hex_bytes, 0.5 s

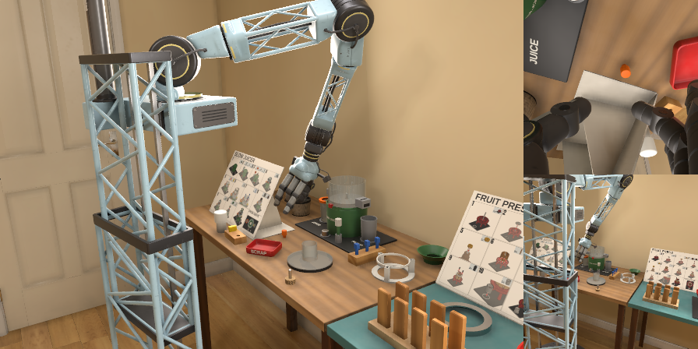R 105 556 1719, -30 94 19, -65 -5 -76, 46, tips 0 -35 176, 30 95 178, 0 35 178, -30 74 183. Camera 707, -1 25 97, 100 5 0

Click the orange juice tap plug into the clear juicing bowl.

7F1949B8E7BE773779B1D8008008008008057FD8008008008007817FA
